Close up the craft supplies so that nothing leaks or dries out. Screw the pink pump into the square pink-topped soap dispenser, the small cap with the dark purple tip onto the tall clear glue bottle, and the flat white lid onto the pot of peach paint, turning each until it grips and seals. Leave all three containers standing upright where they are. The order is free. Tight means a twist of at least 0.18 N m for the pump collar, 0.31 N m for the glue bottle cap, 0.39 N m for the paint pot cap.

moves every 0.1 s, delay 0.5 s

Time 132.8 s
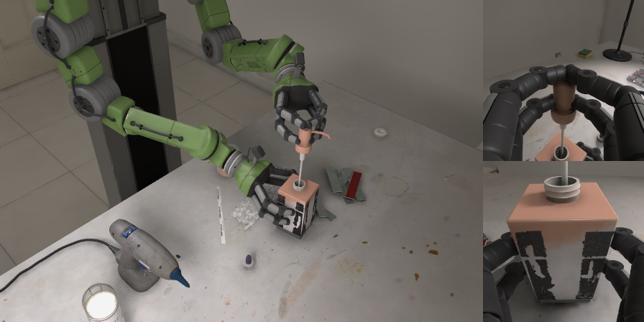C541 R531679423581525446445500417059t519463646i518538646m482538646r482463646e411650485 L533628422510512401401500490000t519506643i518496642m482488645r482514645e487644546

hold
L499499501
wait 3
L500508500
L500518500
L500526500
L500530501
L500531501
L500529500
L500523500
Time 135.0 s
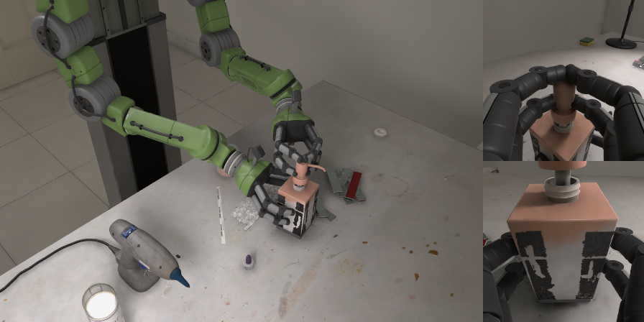C541 R531679423581525446445500417059t519463646i518538646m482538646r482463646e411650485 L533649422510512401401500490000t519506643i518496642m482488645r482514645e485648549

L500503501
L499503501
L499504501
L499505501
L499506501
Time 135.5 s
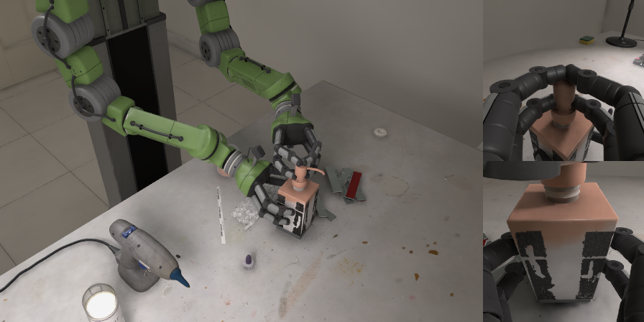C541 R531679423581525446445500417059t519463646i518538646m482538646r482463646e411650485 L533652422510512401401500490000t519506643i518496642m482488645r482514645e485648550

R500499500500500500500 L500500500
hold
L500500501
R499500501
hold
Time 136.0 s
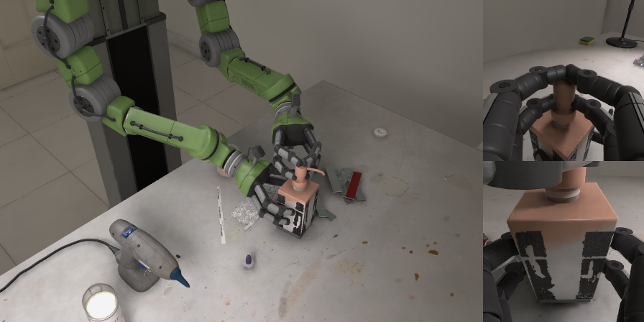C541 R531679423581525446445500417059t519463646i518538646m482538646r482463646e411650485 L533652422510511401401500490000t519506643i518496642m482488645r482514645e485648550

hold
Lt500488494i500517490m500526486r500472486
L498498500t500491496i500514493m500523489r500476489
L498497500
Lt499490495i500515492r500475488
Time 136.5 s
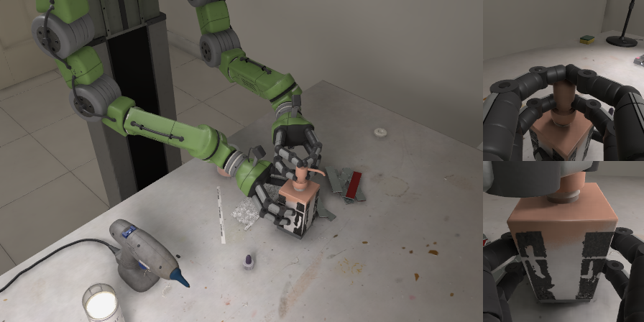C541 R532679422581525446445500417059t518463646i518538646m482538646r482463646e411650485 L533652422510512401401500490000t519506643i518496642m482488645r482514645e485648550

L499499500t499489494m500524488r500474487
L499501500
L499502500r500474488
L500502501
L500503501t500490495m500523489r500475488
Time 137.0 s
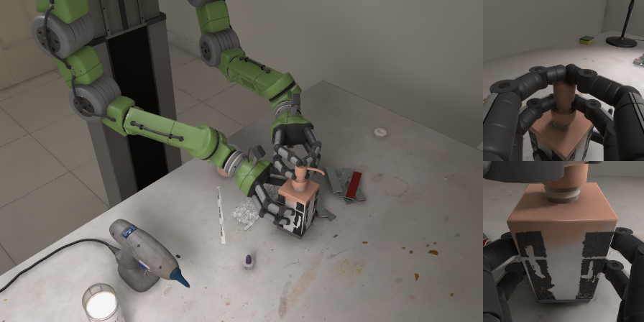C541 R532679423581525446445500417059t518463646i518538646m482538646r482463646e411650485 L532652422510512401401500490000t519507644i518496642m482488645r482514646e485648550

L499504501t500489495i500516492m500525488r500474487
L499505501t500487493i500519489m500528485r500471484
Lt500485491i500522487m500530483r500468482
L499499500500500500500i500521487
Lt499485492r500469483
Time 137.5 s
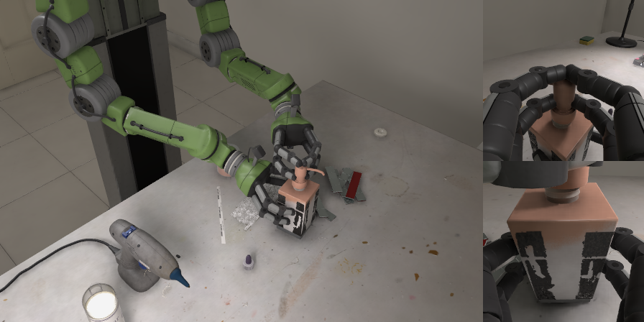C541 R532679423580525446445500417059t518463646i518538646m482538646r482463646e411650485 L533652422510511401401500490000t519507644i518496642m482488645r482514646e485648550

hold
L500500501
hold
hold
L499500501t500489494i500516491m500525488r500474487
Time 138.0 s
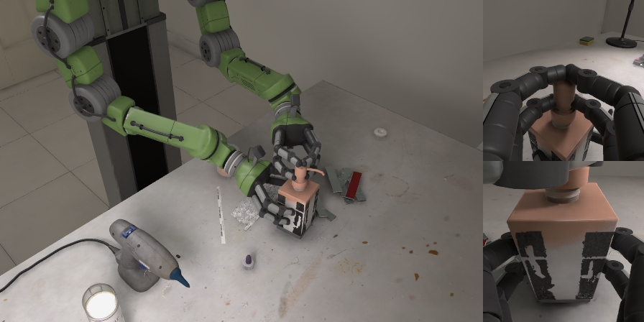C541 R532679423581525446445500417059t519463646i518538646m482538646r482463646e411650485 L532652422510511401401500490000t519507643i518496642m482488645r482514646e485648549

L499501501501500500500t500492496i500512494m500521491r500478490
L499502501
L499503501t500489495i500515492m500524488r500474488
Lt500487493i500518490m500527486r500472485
L499504501t500486492i500520488m500529484r500469483
L499503501m500528484r500470484
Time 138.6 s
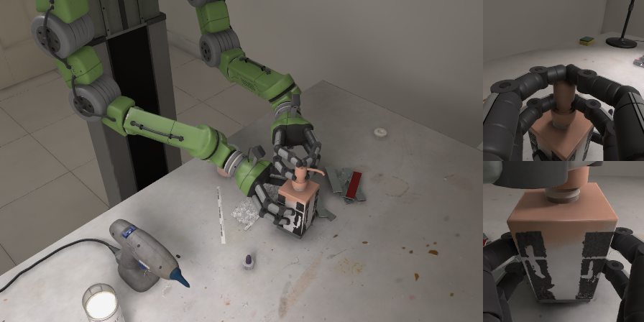C541 R532679423580525446445500417059t518463646i518538646m482538646r482463646e411650485 L533652422510511401401500490000t519507644i518496643m482488645r482514646e485648550

L499502501t499487493i500519489m500527485r500471485
Li500518489
L500501502
Rt500526492r501534491 L500500501
hold
L499500499
L498499499
L498500499
L499501500t500490495i500514493m500523489r500475488
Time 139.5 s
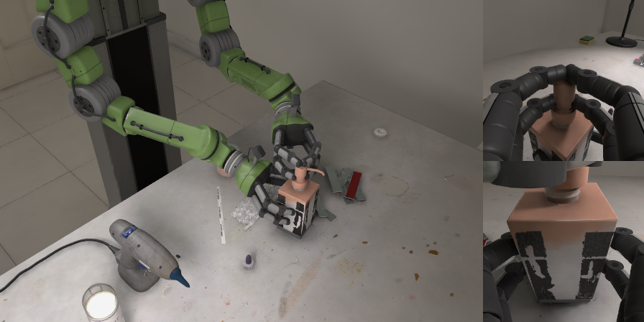C541 R532679423581525446445500417059t518463646i518538646m482538646r482463646e411650485 L533652422510512401401500490000t519507644i518496643m482488646r482514646e485648550

L500502501t500493497i500510495m500519492r500479491
L499503500t500491495i500513493m500522489r500476489
L499503500t500489494i500516491m500524487r500473487
L500502501t500487493i500518490m500527486r500471485
L499501501m500526486
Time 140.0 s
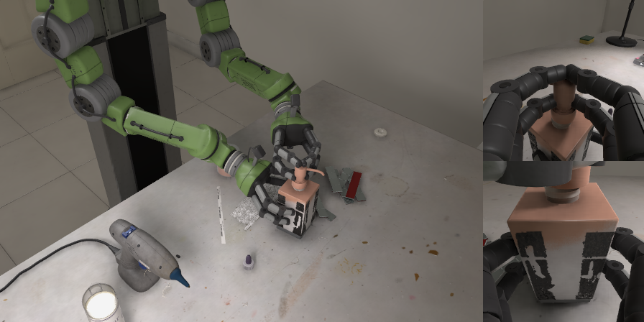C541 R532679423580525446444500417059t519463646i518538646m482538646r482463646e411650485 L532652422510512401401500490000t519507644i518497643m482488645r482514646e485648549

L498501501
L498500502i500517490r500472485
L499500503
hold
L500501501
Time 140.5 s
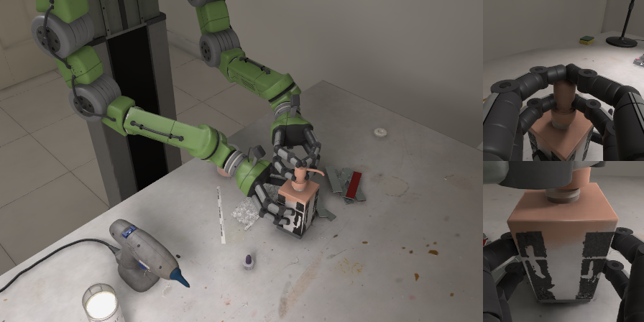C541 R532679423580525446445500417059t519463646i518538646m482538646r482463646e411649485 L532652422510512401401500490000t519507644i518497643m482488645r482514646e485648549

L500502501
L499503501
L500503501
L500502501
L501501501
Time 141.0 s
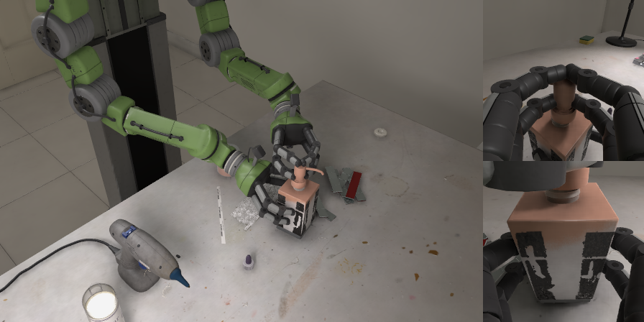C541 R532679423580525446445500417059t519463646i518538646m482538646r482463646e411650485 L532652423510512401401500490000t519507644i518497643m482488646r482514646e485648550

hold
L502500501
L502500500
hold
L500497499t499493497i500510495m500518492r500480491
Lt499492496i500511494m500519491r500479490
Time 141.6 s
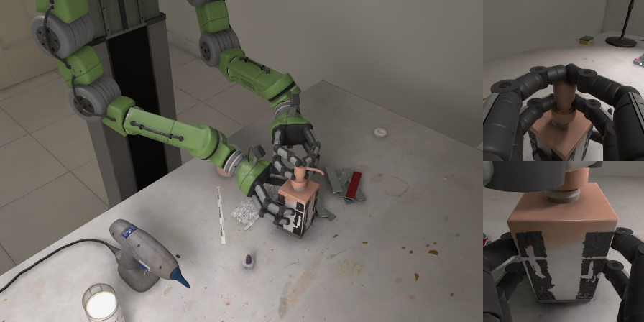C541 R532679423580525446445500417059t519463646i518538646m482538646r482463646e411650485 L532652423510512401401500490000t519507644i518497643m482488645r482514646e485648550

L500499500t499490495i500514493m500522489r500476488
L499502501t500488494i500516491m500525488r500473487
L499503501
L499504500t500488493i500517490m500526486r500472485
L500503500t500494497i500509495m500518492r500480491
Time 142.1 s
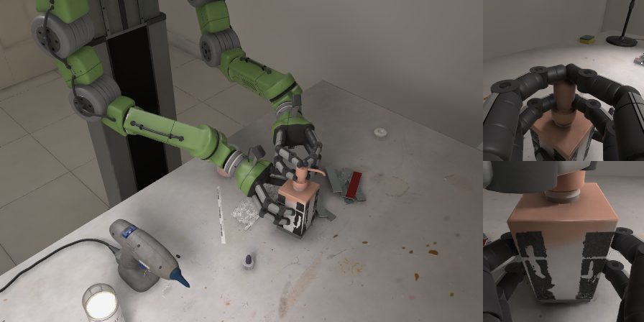C541 R532679423580525446445500417059t519463646i518538646m482538646r482463646e411650485 L533652423510512401401500490000t519507644i518496643m482488646r482514646e485648549

L500503500m500517492
L500504500t499491496i500512494m500520491r500477490
L499504501t499489494i500515492m500524488r500474487
L499505501t499487493i500518490m500527486r500471485
Lt500487493m500526486
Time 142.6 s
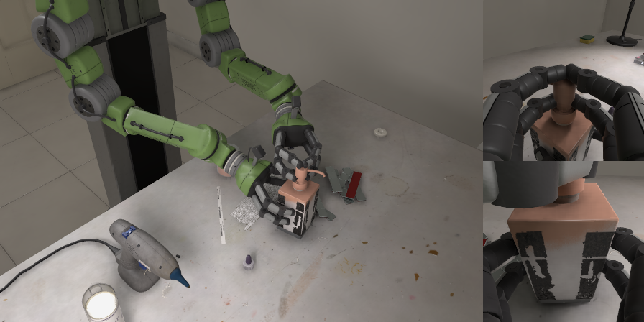C541 R532679422580525446445500417059t519463646i518538646m482538646r482463646e411649485 L533653423510512401401500490000t519507644i518496643m482488646r482514646e485648550

hold
L499504500
hold
L499504501
L500500500500500500500
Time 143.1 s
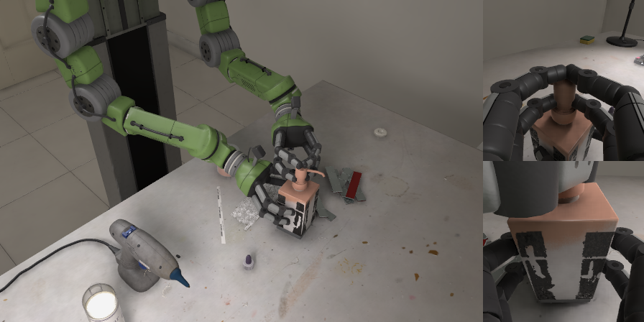C541 R532679423580525446445499417059t519463646i518538646m482538646r482463646e411649485 L533653423510511401401500490000t519507644i518497642m482488646r482514646e485648550

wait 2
Li500517490
hold
Lt499489494i500515491m500524487r500474486
Lt499500498i500502498m500510494r500487493
Lt500516502i500482503m500491500r500507499
Lt500521503i500473505m500481502r500516501
Lt500522503i500471505m500479502r500518502
L499500501t500511501i500483502m500480502r500518502
Li500494500m500493500r500508500
Li500500499m500500499r500501500
Li500501500m500503500r500498500
hold
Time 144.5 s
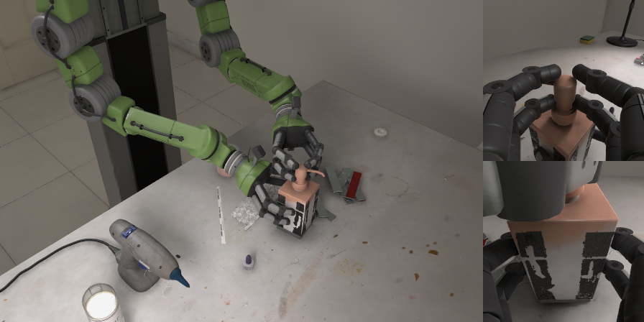C541 R532679423580525446445500417059t519463646i518538646m482538646r482463646e411649485 L533653423510511401401500489021t519521646i518484645m482483645r482518645e485648550

Lr500498500
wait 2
L498497510
L498492518
L498482518
L498471514501500500500
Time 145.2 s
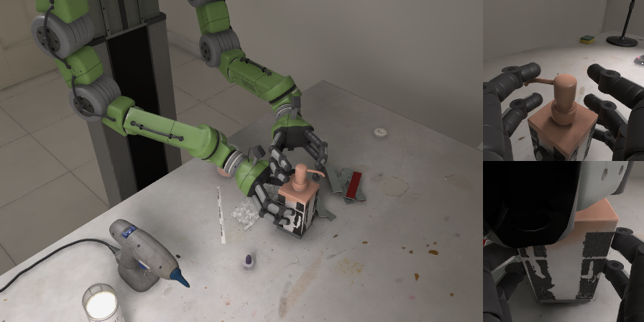C541 R532679423580525446445500417059t519463646i518538646m482538646r482463646e411649485 L533653423510511401401500490047t519531647i518469647m482469647r482531647e485648550

L498466507505500502500
L498468502511500504500
L499480499518499506500
L499491498522498507500
L499499497525498508500
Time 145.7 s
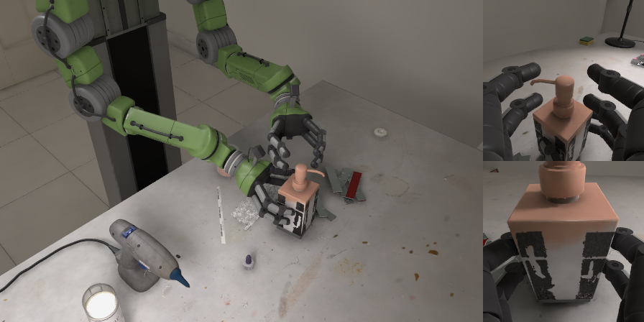C541 R532679423580525446445499417059t519463646i518538646m482538646r482463646e411650485 L532648429510512401401500489047t519531647i518469647m482469647r482531647e483648554

L499502496526497508500
L499502496526496508500
L499503496526496508500
L498503496526496507500
R500499500 L499503496527495506500
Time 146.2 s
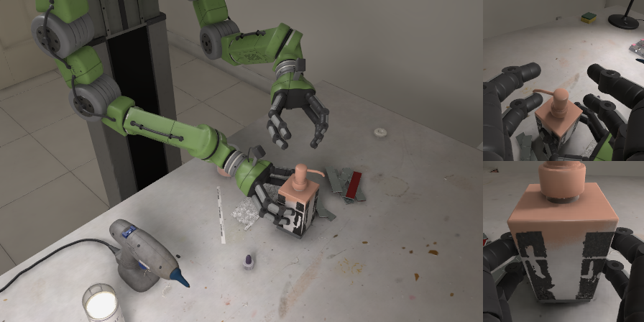C541 R532679423580525446445500417059t519463646i518538646m482538646r482463646e411649485 L532638429509540409401494487047t519531647i518469647m482469647r482531647e486642548

L499503496527495506500
L499503496526494506500
L499504496525494505500
L498504496525495504500
L499503497522495503500
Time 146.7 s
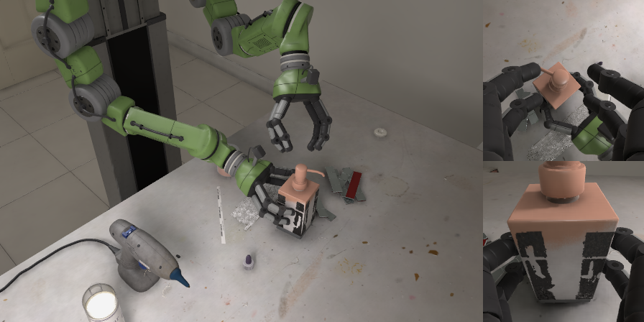C541 R532679423580525446445499417059t519463646i518538646m482538646r482463646e411649485 L531641427506582443404488473047t519531647i518469647m482469647r482531647e497625524

L499503497517496502500
L499503499512497501500
L499501500509498500500
L499500501
L499499501501500500500
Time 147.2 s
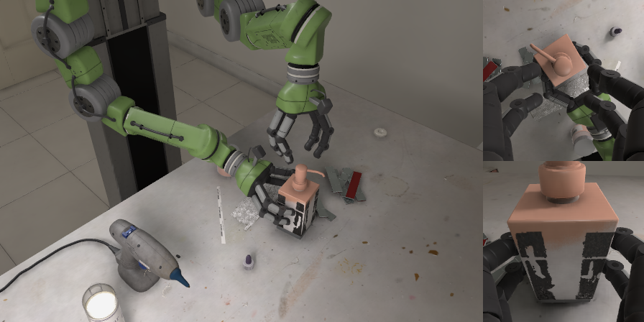C541 R532679422580525446444500417059t519463646i518538646m482538646r482463646e411649485 L531644426501599486409495459047t519531647i518469647m482469647r482531647e502604503

hold
hold
L500507502
L500515502e501512501
L500521502500500501500e501516501
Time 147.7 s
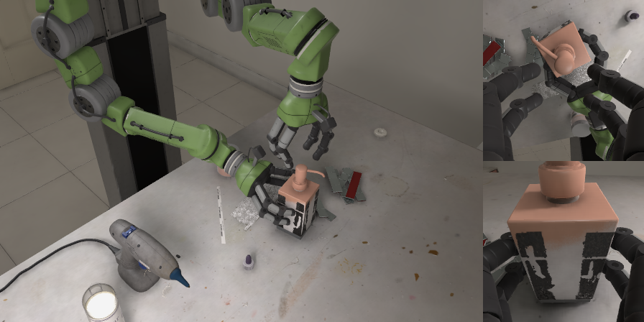C541 R532679422580525446444500417059t519463646i518538646m482538646r482463646e411649485 L531645426500600500410501456047t519531647i518469647m482469647r482531647e504597496

L500523502
L499521501
L499518501
L499515501
L500511501
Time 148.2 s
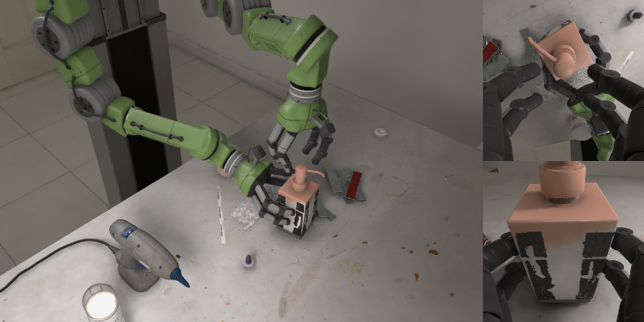C541 R532679422580525446445500417059t519463646i518538646m482538646r482463646e411650485 L531649426500600500410500456047t519531647i518469647m482469647r482531647e504599497

L500505501
hold
hold
Lt500497500i500503500m500503500r500497500
Lt500491500i500509500m500509500r500491500
